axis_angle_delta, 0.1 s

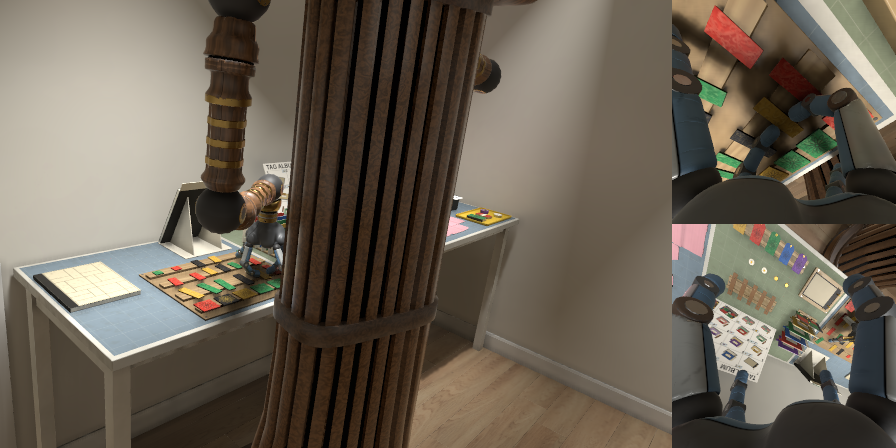R 534 -402 1246, 0 0 -100, 0 100 0, 195, tips 0 -110 179, 109 0 179, 0 109 179, -109 0 179. L 396 -27 817, 0 0 -100, 14 -99 0, 25, tips 0 22 163, 145 0 159, 0 -23 163, -145 0 159. Base. Camera -936 681 1470, 77 -56 -29, -56 -82 11

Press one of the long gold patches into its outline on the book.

right position: 0.0 0.0 0.0; rotation: -0.85 -0.52 -0.05 0.1
left position: 0.0 0.0 0.1; rotation: 0.99 0.09 -0.08 0.1; gripper: 2.2; thumb: 0.0 -0.1 -0.1; index: 0.1 0.0 -0.1; middle: 0.0 0.2 0.0; ring: -0.1 0.0 -0.1
base: 0.0 0.0 0.0
